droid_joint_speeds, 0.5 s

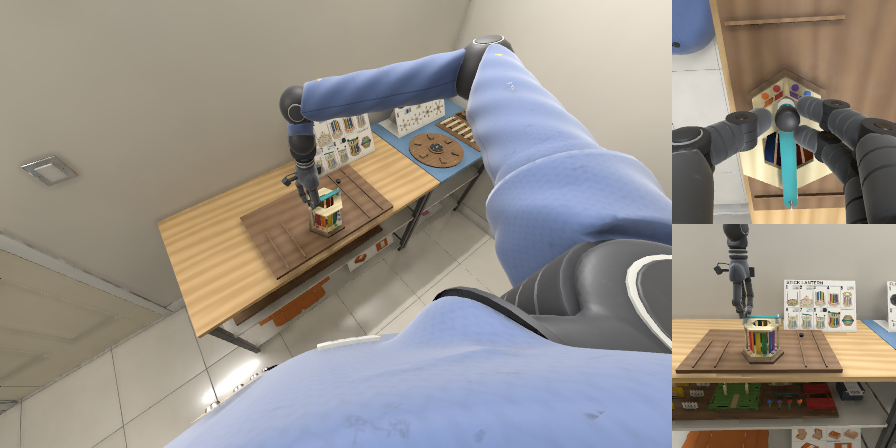R joints 87 35 -101 109 -79 -7 154, 694 -134 211, 0 0 -100, 99 16 0, 20, tips 0 -22 176, 15 21 178, -15 20 178. Torso joints 863. Base. Head -20 55. Camera 126 -30 888, 53 -19 -82, -34 -94 0

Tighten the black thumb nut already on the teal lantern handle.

[0.01, 0.00, -0.02, 0.00, 0.01, 0.01, -0.38, 0.83, 0.000, -0.004, 0.000, 0.000, 0.003, 0.000, 0.000, 0.003, 0.000, 0.000, 0.000, 0.000, 0.000, 0.00, 0.00]
